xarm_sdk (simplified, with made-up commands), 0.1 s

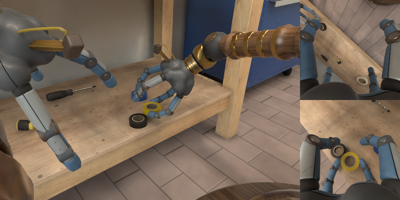R 654 -154 67, 50 55 -66, 22 -82 -52, 83, tips 0 -51 179, 51 0 179, 2 52 179, -52 -2 179. L 450 195 260, 19 -35 -92, -96 11 -24, 195, tips 0 110 179, 110 0 179, 0 -110 179, -110 0 179. Camera 62 281 487, 69 -53 -50, -61 -79 0
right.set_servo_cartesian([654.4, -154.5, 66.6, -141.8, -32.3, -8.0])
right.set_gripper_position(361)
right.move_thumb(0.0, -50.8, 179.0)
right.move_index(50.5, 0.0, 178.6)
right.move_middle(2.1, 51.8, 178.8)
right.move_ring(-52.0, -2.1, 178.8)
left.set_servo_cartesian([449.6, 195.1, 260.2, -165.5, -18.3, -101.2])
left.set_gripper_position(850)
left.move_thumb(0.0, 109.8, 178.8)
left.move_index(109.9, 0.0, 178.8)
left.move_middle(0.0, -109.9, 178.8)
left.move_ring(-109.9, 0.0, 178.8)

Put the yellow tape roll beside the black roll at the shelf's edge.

right.set_servo_cartesian([652.1, -157.8, 50.6, -141.8, -31.7, -6.7])
right.set_gripper_position(297)
right.move_thumb(0.0, -51.0, 179.0)
right.move_index(50.9, 0.0, 178.6)
right.move_middle(-4.8, 42.1, 175.9)
right.move_ring(-42.9, 4.9, 176.8)
left.set_servo_cartesian([449.6, 195.1, 260.1, -165.4, -18.3, -101.2])
